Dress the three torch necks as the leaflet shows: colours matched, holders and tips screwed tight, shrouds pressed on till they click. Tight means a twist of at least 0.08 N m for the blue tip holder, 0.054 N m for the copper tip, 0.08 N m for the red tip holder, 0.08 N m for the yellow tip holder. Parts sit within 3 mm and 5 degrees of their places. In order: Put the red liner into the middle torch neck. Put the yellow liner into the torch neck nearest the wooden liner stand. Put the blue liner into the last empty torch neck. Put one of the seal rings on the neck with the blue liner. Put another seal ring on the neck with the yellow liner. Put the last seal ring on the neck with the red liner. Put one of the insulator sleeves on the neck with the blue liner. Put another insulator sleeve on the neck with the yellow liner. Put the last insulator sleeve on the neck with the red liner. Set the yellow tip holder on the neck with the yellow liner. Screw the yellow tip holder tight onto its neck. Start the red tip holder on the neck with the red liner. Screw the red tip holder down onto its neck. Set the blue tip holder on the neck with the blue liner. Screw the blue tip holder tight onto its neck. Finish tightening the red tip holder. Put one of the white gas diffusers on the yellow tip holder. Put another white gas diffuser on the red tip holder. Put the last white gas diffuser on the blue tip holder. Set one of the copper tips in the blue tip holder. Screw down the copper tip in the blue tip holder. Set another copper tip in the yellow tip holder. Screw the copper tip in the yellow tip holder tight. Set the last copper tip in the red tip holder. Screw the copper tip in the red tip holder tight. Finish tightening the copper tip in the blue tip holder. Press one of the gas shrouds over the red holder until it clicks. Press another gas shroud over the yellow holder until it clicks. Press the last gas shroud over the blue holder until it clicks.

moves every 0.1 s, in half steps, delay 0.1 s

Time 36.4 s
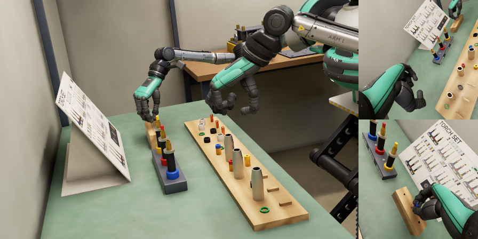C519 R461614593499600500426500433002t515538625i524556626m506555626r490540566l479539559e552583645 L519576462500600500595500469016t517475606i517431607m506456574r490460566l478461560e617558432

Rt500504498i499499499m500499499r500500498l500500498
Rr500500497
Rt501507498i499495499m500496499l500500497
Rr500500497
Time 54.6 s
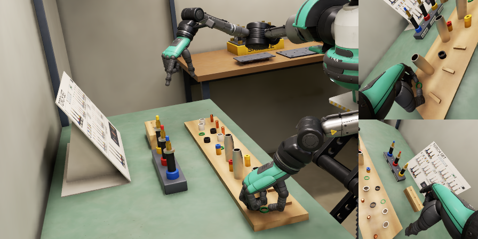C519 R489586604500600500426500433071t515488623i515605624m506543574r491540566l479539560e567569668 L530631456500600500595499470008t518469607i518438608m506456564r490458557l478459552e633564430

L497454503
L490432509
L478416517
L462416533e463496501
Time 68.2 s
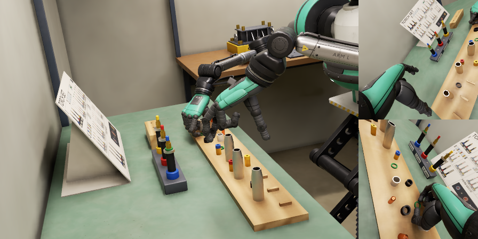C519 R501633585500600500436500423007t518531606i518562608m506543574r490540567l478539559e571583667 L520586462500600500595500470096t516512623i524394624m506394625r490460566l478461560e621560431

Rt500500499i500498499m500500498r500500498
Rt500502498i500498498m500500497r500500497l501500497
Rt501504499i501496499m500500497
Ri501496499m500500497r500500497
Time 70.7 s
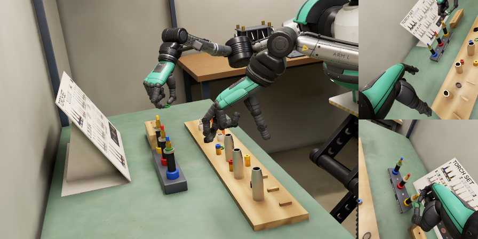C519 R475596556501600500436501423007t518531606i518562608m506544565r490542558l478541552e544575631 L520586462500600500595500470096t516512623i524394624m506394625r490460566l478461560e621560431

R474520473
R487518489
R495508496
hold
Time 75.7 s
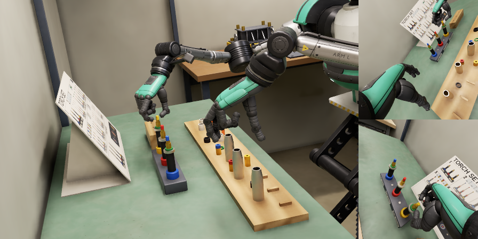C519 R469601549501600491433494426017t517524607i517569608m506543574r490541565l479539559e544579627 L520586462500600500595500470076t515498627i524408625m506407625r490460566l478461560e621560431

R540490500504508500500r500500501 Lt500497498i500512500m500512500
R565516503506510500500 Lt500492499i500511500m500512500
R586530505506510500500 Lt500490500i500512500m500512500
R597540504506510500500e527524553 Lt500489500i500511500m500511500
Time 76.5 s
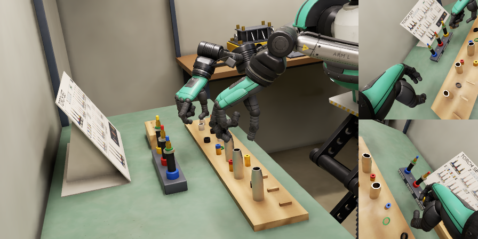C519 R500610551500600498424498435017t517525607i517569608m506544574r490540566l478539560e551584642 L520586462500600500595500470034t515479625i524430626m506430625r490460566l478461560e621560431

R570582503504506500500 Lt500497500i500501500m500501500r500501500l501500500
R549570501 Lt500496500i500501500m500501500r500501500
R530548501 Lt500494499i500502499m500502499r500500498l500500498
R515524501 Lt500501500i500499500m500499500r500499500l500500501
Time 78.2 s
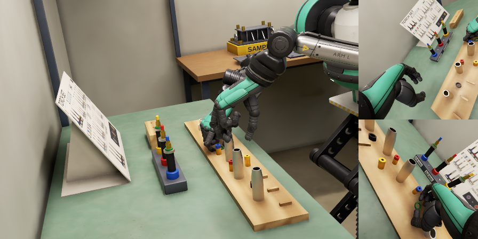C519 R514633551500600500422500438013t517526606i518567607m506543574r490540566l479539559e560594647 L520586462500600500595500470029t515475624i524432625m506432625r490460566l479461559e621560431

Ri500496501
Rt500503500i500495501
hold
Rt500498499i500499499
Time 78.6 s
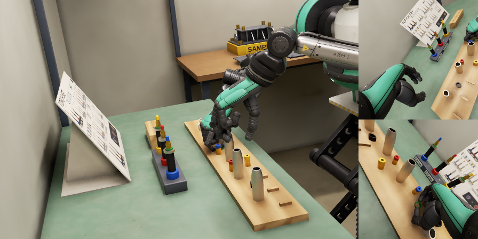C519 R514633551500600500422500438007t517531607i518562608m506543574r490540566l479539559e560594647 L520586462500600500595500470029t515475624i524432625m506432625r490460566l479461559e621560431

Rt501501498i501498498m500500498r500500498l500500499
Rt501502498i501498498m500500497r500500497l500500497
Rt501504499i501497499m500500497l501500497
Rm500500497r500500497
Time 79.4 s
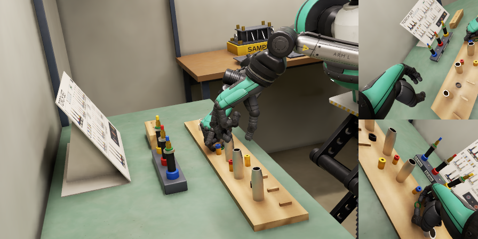C519 R514633551500600500422500438007t518531606i518562608m506544568r490540561l479540555e560594647 L521586462500600500595500470029t515475624i524432625m506432625r490460566l479461559e621560431

R500492500
R500476500m500501498r500501498l500501499
R499458497
R491438495e478476492
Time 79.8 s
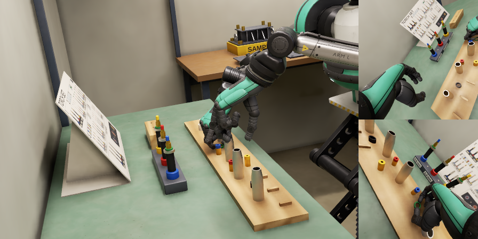C519 R514630551500600500422500438007t518531607i518562608m506544565r491541558l479540553e559593647 L520586462500600500595500470029t515475624i524432625m506432625r490460566l479461559e621560431

R481418488m500500499r499501499l500501499
R465410480
R450416468
R436430461
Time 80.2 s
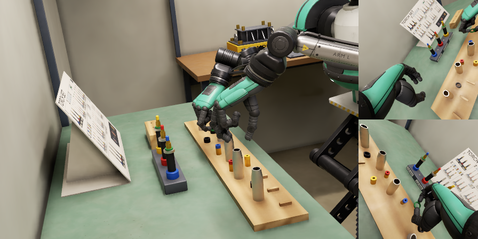C519 R508613548500600500421500438007t518531607i518562608m506544564r490542557l478541552e553588643 L520586462500600500595500470029t515475624i524432625m506432625r490460566l479461559e621560431

R425438455
R418444450
R415448449
R415458449
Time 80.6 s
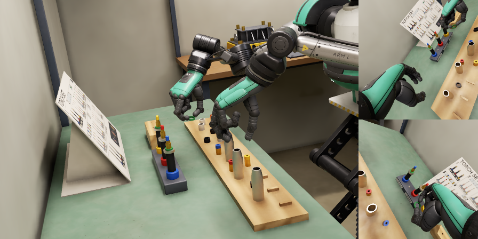C519 R492600538501600500422501438007t518531607i518562608m506544564r490542557l478541552e545582628 L520586462500600500595500470029t515475624i524432625m506432625r490460566l479461559e621560431

R418472450
R430492459
R449512470
R468520484
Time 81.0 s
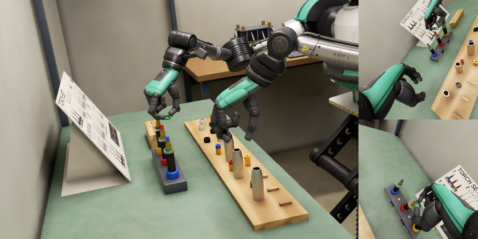C519 R477596528502600500422501438007t518531607i518562608m506544564r490542557l478541552e540574612 L520586462500600500595500470029t515475624i524432625m506432625r490460566l479461559e621560431

R486514492
hold
R499502502
R499502502
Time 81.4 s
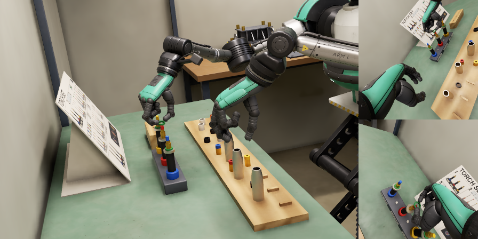C519 R474598527501600500421500438007t518531607i518562608m506544564r490542557l478541552e540573608 L520586462500600500595500470029t515475624i524432625m506432625r490460566l479461559e621560431

hold
Rt499502498i501496498r500501500
hold
hold
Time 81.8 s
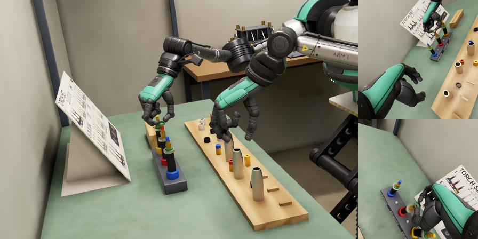C519 R474599527500600500421500438007t518531607i518562608m506544564r490542557l478541552e540574608 L520586462500600500595500470029t515475624i524432625m506432625r490460566l479461559e621560431

R499500502488500493500e500502511
R499504504476500484500
R498506506469500480500
R498508506471500480500
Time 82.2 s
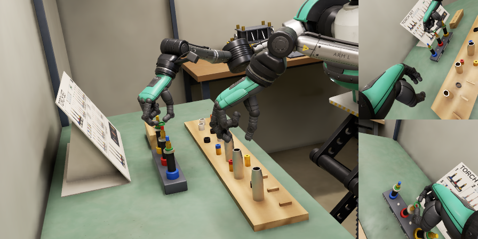C519 R474599527507599489421499438007t518531606i518562608m506544564r490542557l478541552e541575610 L520586462500600500595500470029t515475624i524432625m506432625r490460566l479461559e621560431

R499518504481500488500
R499528502
R500524500
R500514500
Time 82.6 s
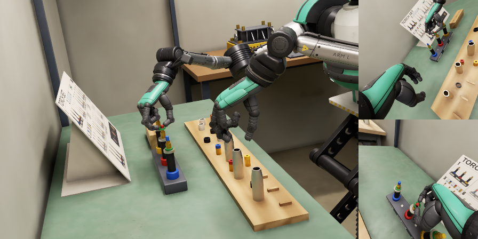C519 R474603527514597478421497438007t518531606i518562608m506544564r490542557l478541552e542579612 L520586462500600500595500470029t515475624i524432625m506432625r490460566l479461559e621560431

hold
R503502499
R503502499502500501500
R503502499504500501500
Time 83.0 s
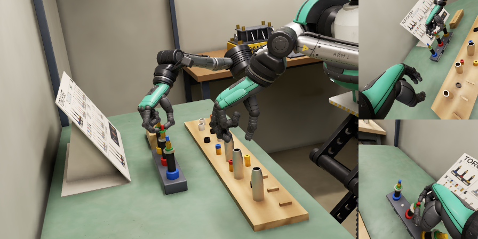C519 R474605527514597478421497438007t518531606i518562608m506544564r490542557l478541552e542580612 L520586462500600500595500470029t515475624i524432625m506432625r490460566l479461559e621560431

R501502496505500504500
R501500498507500505500
R500500500508500507500
R500502500508500507500
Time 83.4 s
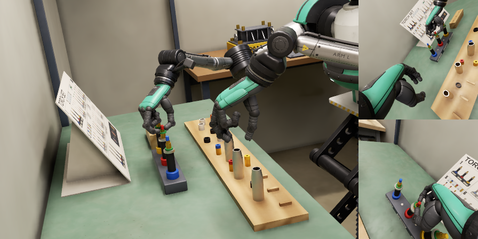C519 R474605527511598482421498438007t518531606i518562608m506544564r490542557l478541552e542580612 L520586462500600500595500470029t515475624i524432625m506432625r490460566l479461559e621560431

hold
R500502500
R500502500
hold
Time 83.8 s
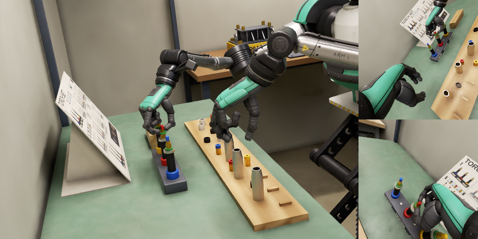C519 R474606527509598485422497438007t518531606i518562608m506544564r490542557l478541552e542579611 L520586462500600500595500470029t515475624i524432625m506432625r490460566l479461559e621560431

hold
hold
R500502500
R500508500
R500512500
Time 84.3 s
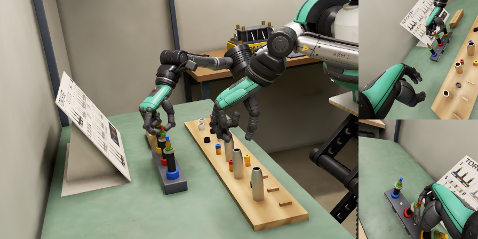C519 R474606527509598485422497438007t518531606i518562608m506544564r490542557l478541552e542580611 L520586462500600500595500470029t515475624i524432625m506432625r490460566l479461559e621560431

R500514500
R500512500
R500510500t499501499
R500504500500504500500t500501500i500499500
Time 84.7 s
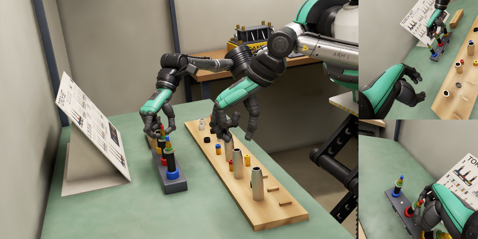C519 R474609527509598485422497438007t518531606i518562608m506544564r490542557l478541552e543581612 L520586462500600500595500470029t515475624i524432625m506432625r490460566l479461559e621560431

R500502500500508500500t500499500i500501500
Rt500498500i500502500
Rt500497500i500503500
Rt500497501i500503500
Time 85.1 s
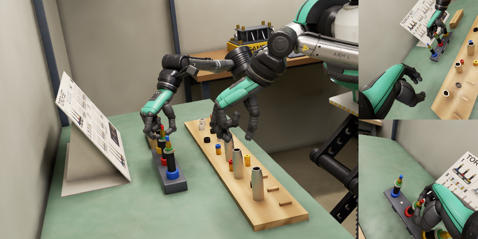C519 R474609527508598484419497441008t517530606i518563608m506544564r490542557l478541552e543581612 L520586462500600500595500470029t515475624i524432625m506432625r490460566l479461559e621560431

Rt499494500i499505500m500500502r500499501l500499501
Rt499494500m500499505r500500503l500499504
R502500501500502500500t499494501i499503500m500499507r500500504
R500496500t500499500m500500506r500499503 L500500500
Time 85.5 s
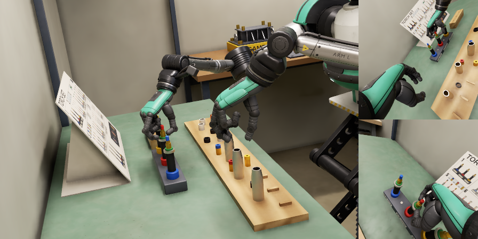C519 R474609527508598485419497441016t517525606i517568608m506544566r490542559l478541553e543581612 L520586462500600500595500470029t515475624i524432625m506432625r490460566l479461559e621560431

R500484500m500500505r500500502l500500502 L502508505500508500500
R500468500t500502500r500500502 L506516513500518500500
R501446503r500500502l500500502 L510524523500528500500
R503430510t500501500r500500502 L514530531500534500500
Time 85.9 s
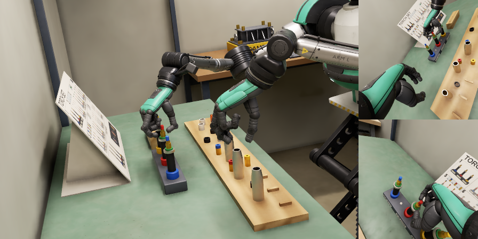C519 R474606527508598484419497442017t517524606i517569608m506543573r490542562l478540557e542580612 L521588463500600500594500465029t515475624i524432625m506432625r490460566l479461559e621561431

R508432535502498501500r500500502 L517534539500538500500
R514444565504496501500e497482554 L518534543500538500500
R518460588506496502500r500499501l501499501 L517534545500538500500e493506502
R518472599507496503500r500499501 L517534545502538501500
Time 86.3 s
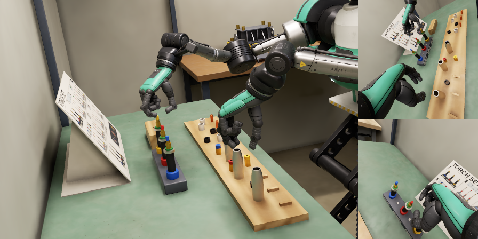C519 R475593534507599486420497441016t517525606i517569608m506543574r490542565l478540558e541576617 L524595470500600500581500442029t515475624i524432625m506432625r490460566l479461559e620563432

R519482603507496503500 L518544543502538501500
R521488604506496502500r500499501 L519560541500536500500
R521492602506494502500 L516580536500530500500
R521494604506494502500 L514588531500522500500
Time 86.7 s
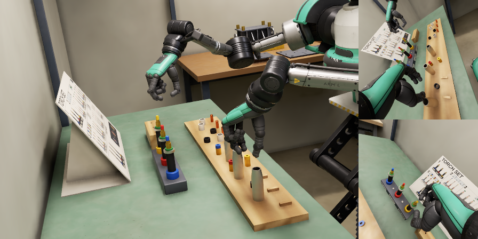C519 R479589555505599490421497439016t517525606i517569608m506543574r490540566l479539559e545576634 L528605480500600500562500422029t515475624i524432625m506431625r490460566l479461559e619565432

R521494604506496502500 L511574521
R522496605508496501500 L506550513500504500500
R522496605508496501500e545486575 L502524505
R521496604506496502500 L502508501
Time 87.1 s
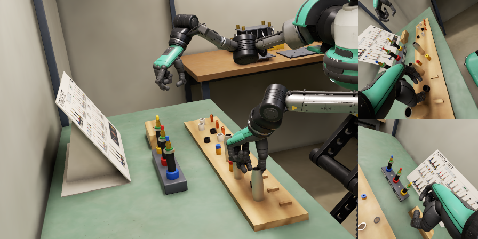C519 R484587576502600494423498436016t517525606i517569608m506543574r490540566l479539559e552576650 L530620484500600500554500416029t515475624i524432625m506431625r490460566l479461559e618570433

R519494601506496502500
R520494595506496502500
R515496572504496501500 L500500500
R510498547
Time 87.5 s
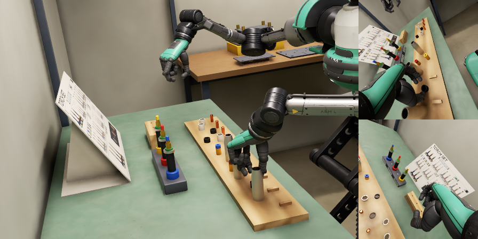C519 R488586597500600499425499434016t517525606i517569608m506543574r490540566l479539559e563573664 L530621485500600500554500416029t515475624i524432625m506431625r490460566l479461559e618571433

R505500521503498499500
R500500506
hold
hold
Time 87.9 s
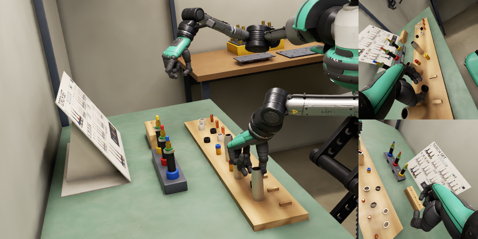C519 R489586604500600500426500433016t517525606i517569608m506543574r490540566l479539559e567572667 L530621485500600500554500416029t515475624i524432625m506431625r490460566l479461559e618571433

hold
Rt501498504i500504506m500500505
Rt501488514i500515515m499502521
Rt502475517i504528516m498522542
Rt498468512i506530509m500555544
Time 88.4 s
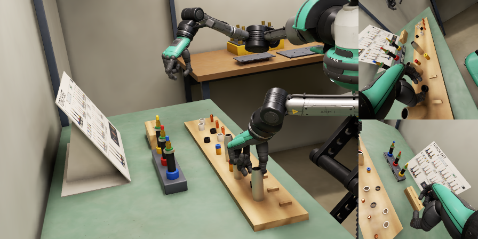C519 R489586604500600500426500433022t518522612i517575615m506543581r490540566l479539559e566572667 L530621485500600500554500416029t515475624i524432625m506431625r490460566l479461559e618571433

Rt498475504i505518503m501554529
Rt497488499i504506500m502537510
Rt499495499i502502500m501518500
Ri501502499
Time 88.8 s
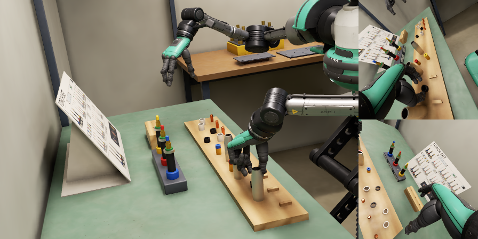C519 R489586604500600500426500433096t516490624i522603625m506598626r490540566l479539559e566572667 L530621485500600500554500416029t515475624i524432625m506431625r490460566l479461559e618571433

hold
L500500500t500499500i500502500m500502500
Ri500501500 L502510501t500498500m500501500
L504522501t500494499i500504499m500503499r500500497l500500498
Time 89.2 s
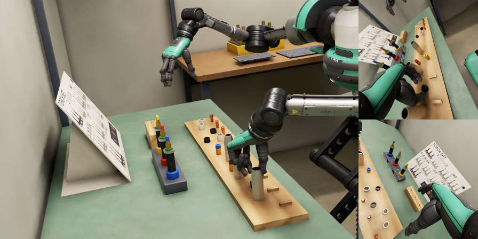C519 R489586604500600500426500433096t516488623i524605624m506606625r490540566l479539559e566572667 L530621485500600500554500416029t515475624i524432625m506432625r490460566l479461559e618571433

L504528501t500501500i500501500m500500501r499500500l501500500
L502526501t500497500i500502500m500502500r500500499l500500499
L499518502t500501501i500500501r500500501l500500501
L500510500t500498501i500504500m500505500r500500501
